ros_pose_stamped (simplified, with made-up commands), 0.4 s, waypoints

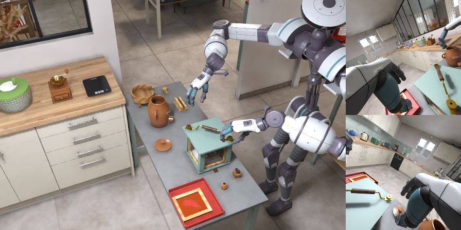R 657 -157 320, 20 17 -96, 94 23 24, 59, tips 22 18 153, 33 98 154, 9 98 154. L 630 196 334, 25 -23 -94, -90 29 -31, 60, tips 22 -18 153, 33 -98 154, 9 -98 155. Base. Camera 1320 1166 1514, -27 -70 -66, -93 37 -1
right_pose: {position: {x: 0.6566, y: -0.1568, z: 0.3201}, orientation: {x: 0.607, y: 0.783, z: 0.131, w: 0.030}}
right_gripper: {position: 0.0590}
right_thumb: {thumb_x: 0.0216, thumb_y: 0.0184, thumb_z: 0.1533}
right_index: {index_x: 0.0334, index_y: 0.0977, index_z: 0.1543}
right_middle: {middle_x: 0.0090, middle_y: 0.0979, middle_z: 0.1542}
left_pose: {position: {x: 0.6298, y: 0.1961, z: 0.3342}, orientation: {x: -0.571, y: 0.802, z: -0.170, w: 0.036}}
left_gripper: {position: 0.0597}
left_thumb: {thumb_x: 0.0215, thumb_y: -0.0179, thumb_z: 0.1532}
left_index: {index_x: 0.0333, index_y: -0.0979, index_z: 0.1544}
left_middle: {middle_x: 0.0089, middle_y: -0.0982, middle_z: 0.1547}
base: {forward: 0.0000, left: 0.0000, turn_left: 0.000}

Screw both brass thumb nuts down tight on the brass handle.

right_pose: {position: {x: 0.6308, y: -0.1838, z: 0.3325}, orientation: {x: 0.564, y: 0.807, z: 0.173, w: 0.031}}
right_gripper: {position: 0.0600}
right_thumb: {thumb_x: 0.0217, thumb_y: 0.0181, thumb_z: 0.1534}
right_index: {index_x: 0.0334, index_y: 0.0979, index_z: 0.1543}
right_middle: {middle_x: 0.0089, middle_y: 0.0976, middle_z: 0.1542}
left_pose: {position: {x: 0.6299, y: 0.1966, z: 0.3323}, orientation: {x: -0.572, y: 0.802, z: -0.169, w: 0.035}}
left_gripper: {position: 0.0602}
left_thumb: {thumb_x: 0.0217, thumb_y: -0.0181, thumb_z: 0.1532}
left_index: {index_x: 0.0333, index_y: -0.0981, index_z: 0.1544}
left_middle: {middle_x: 0.0088, middle_y: -0.0979, middle_z: 0.1546}
base: {forward: 0.0001, left: 0.0002, turn_left: 0.000}
